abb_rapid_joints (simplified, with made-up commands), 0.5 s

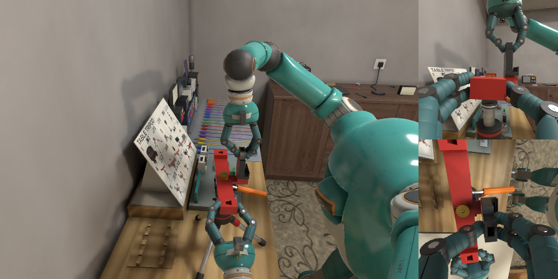R joints 142 46 -83 91 -53 95 70, 411 -4 362, -9 0 -100, -99 -12 9, 9, tips 0 -11 143, 12 14 146, -12 14 146. L joints 97 84 -110 114 52 66 109, 440 127 277, 15 -93 34, -98 -18 -4, 35, tips 0 27 145, 12 -26 146, -12 -25 146. Torso joints 417. Base. Camera 453 655 747, 6 -88 -47, -100 -8 1
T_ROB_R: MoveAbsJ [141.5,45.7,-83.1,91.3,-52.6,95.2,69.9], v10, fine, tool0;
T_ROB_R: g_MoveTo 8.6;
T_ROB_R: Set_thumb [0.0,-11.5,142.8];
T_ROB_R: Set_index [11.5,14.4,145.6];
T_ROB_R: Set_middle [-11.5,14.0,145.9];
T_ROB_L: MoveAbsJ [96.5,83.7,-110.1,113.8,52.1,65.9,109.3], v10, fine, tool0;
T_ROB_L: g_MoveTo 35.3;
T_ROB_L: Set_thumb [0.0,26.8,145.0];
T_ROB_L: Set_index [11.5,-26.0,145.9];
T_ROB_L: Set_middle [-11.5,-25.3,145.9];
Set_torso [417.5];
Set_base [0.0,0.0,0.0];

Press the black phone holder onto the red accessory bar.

T_ROB_R: MoveAbsJ [141.6,45.2,-83.5,91.0,-53.3,95.3,69.9], v10, fine, tool0;
T_ROB_R: g_MoveTo 13.6;
T_ROB_R: Set_thumb [0.0,-14.9,143.4];
T_ROB_R: Set_index [11.5,17.6,146.0];
T_ROB_R: Set_middle [-11.5,17.2,146.3];
T_ROB_L: MoveAbsJ [96.5,83.7,-110.1,113.8,52.3,65.8,109.2], v10, fine, tool0;
T_ROB_L: g_MoveTo 20.7;
T_ROB_L: Set_thumb [0.0,-8.1,130.0];
T_ROB_L: Set_index [11.5,3.3,134.2];
T_ROB_L: Set_middle [-11.5,2.9,134.7];
Set_base [0.0,-0.1,0.0];
